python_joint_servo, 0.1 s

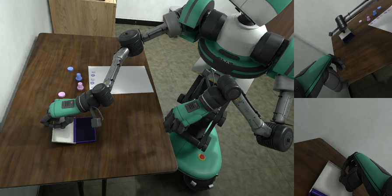R joints 71 38 -61 71 4 -71 80, 734 -362 29, 29 -28 -92, 69 -61 40, 0, tips 18 41 105, 19 54 108, 7 45 63, -10 43 56, -22 42 51. L joints 54 18 -39 116 38 -94 15, 494 -9 110, -1 0 -100, -75 66 1, 38, tips 15 -20 124, 24 -73 125, 6 -73 125, -10 -40 66, -21 -39 60. Torso joints 156. Camera 965 86 655, -65 -32 -69, -57 81 16
right.servo_j([1.233, 0.660, -1.060, 1.239, 0.072, -1.243, 1.398])
right.gripper.move(0.000)
right.move_thumb(0.018, 0.041, 0.105)
right.move_index(0.019, 0.054, 0.108)
right.move_middle(0.007, 0.045, 0.063)
right.move_ring(-0.010, 0.043, 0.056)
right.move_little(-0.022, 0.042, 0.051)
left.servo_j([0.941, 0.311, -0.683, 2.028, 0.668, -1.646, 0.260])
left.gripper.move(0.038)
left.move_thumb(0.015, -0.020, 0.124)
left.move_index(0.024, -0.073, 0.125)
left.move_middle(0.006, -0.073, 0.125)
left.move_ring(-0.010, -0.040, 0.066)
left.move_little(-0.021, -0.039, 0.060)
torso.move(0.156)

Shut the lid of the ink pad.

right.servo_j([1.197, 0.689, -1.112, 1.327, -0.117, -1.269, 1.532])
right.move_thumb(0.019, 0.047, 0.102)
right.move_index(0.020, 0.049, 0.105)
right.move_ring(-0.011, 0.043, 0.056)
left.servo_j([0.939, 0.312, -0.684, 2.028, 0.667, -1.645, 0.259])
left.move_index(0.024, -0.074, 0.125)
left.move_ring(-0.010, -0.040, 0.067)
left.move_little(-0.020, -0.039, 0.060)
